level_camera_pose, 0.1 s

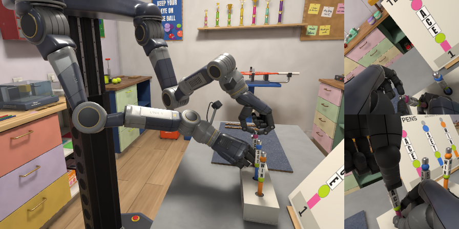R 253 335 638, 71 66 24, 42 -14 -89, 0, tips 15 35 124, 17 56 126, 7 44 64, -10 42 57, -22 42 52. L 256 255 644, 0 100 -1, -97 1 25, 2, tips 15 -34 107, 21 -57 109, 6 -45 79, -10 -41 70, -22 -39 63. Base. Camera 412, 0 28 96, 100 2 0
R563584409571566524542486411000t500500500i500500500m500500500r500500500l500500500 L564564411500600499403501525002t500500500i500500500m500500500r500500500l500500500 B500500500

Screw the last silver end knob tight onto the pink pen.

Rt500506498i501491497r500499500l501500500 L564564411500600499403500525000t496496499i503504499
